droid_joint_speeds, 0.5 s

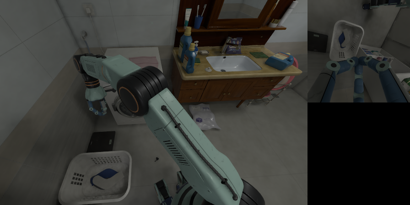R joints -27 43 53 9 90 -125, 476 306 962, -34 8 -94, -81 47 34, 0, tips 0 -8 147, 7 3 146, -7 4 146. Torso joints 213. Base. Camera 48 182 1457, 61 -24 -76, -37 -93 0

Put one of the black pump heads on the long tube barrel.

[0.00, -0.01, -0.02, -0.01, 0.01, 0.00, 1.00, 0.000, 0.000, 0.000, 0.000, 0.000, 0.000, 0.000, 0.000, 0.000, -0.081, 0.000, 0.000, 0.000]
